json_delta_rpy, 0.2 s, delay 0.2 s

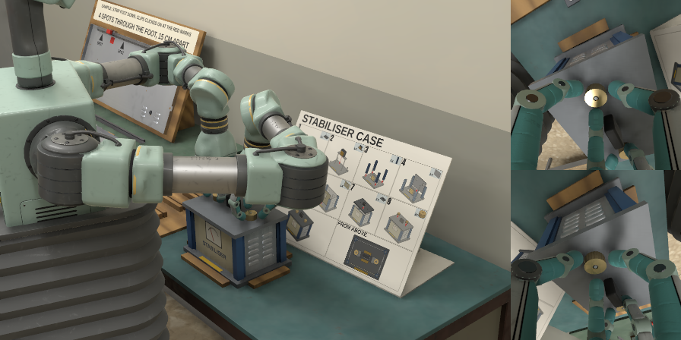R 425 9 146, -6 20 -98, -79 60 17, 33, tips 0 -25 146, 21 12 147, -21 13 146. L 389 125 144, 0 0 -100, 92 39 0, 33, tips 0 24 147, 21 -12 147, -21 -12 147. Base. Camera -61 -1397 909, 30 86 -41, 94 -35 -3

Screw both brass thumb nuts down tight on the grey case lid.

{"left": {"position": {"x": 0.2, "y": -0.4, "z": -1.3}, "grip": 0.16, "thumb": {"thumb_x": 0.0, "thumb_y": -4.3, "thumb_z": 0.6}, "index": {"index_x": -5.1, "index_y": 2.9, "index_z": 0.0}, "middle": {"middle_x": 4.9, "middle_y": 2.9, "middle_z": 0.0}}}
